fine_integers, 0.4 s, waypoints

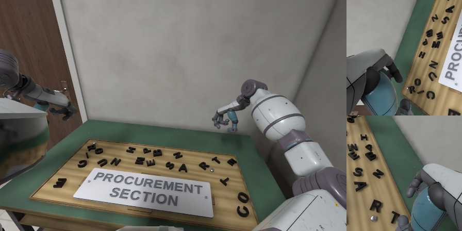R 730 -507 253, -25 0 -97, 80 56 -21, 28, tips 24 25 133, 25 92 135, 8 54 93. L 578 239 359, 14 31 -94, -76 64 10, 25, tips 24 -27 133, 25 -90 135, 8 -54 93. Base. Camera 28 -204 689, 89 -4 -46, -2 -100 5
72961,-50695,25276,-13720,-25742,1746,2781,2370,2484,13333,2469,9161,13522,848,5448,9302,57828,23862,35933,-11846,26044,3287,2501,2401,-2663,13304,2486,-8977,13495,849,-5432,9324,0,0,0

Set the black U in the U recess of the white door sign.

74966,-40021,15768,-15136,-26154,748,2788,2381,2513,13333,2473,9165,13517,774,5447,9318,57840,23872,35905,-11845,26040,3294,2550,2385,-2656,13302,2483,-8958,13505,848,-5430,9309,-8,-8,-1
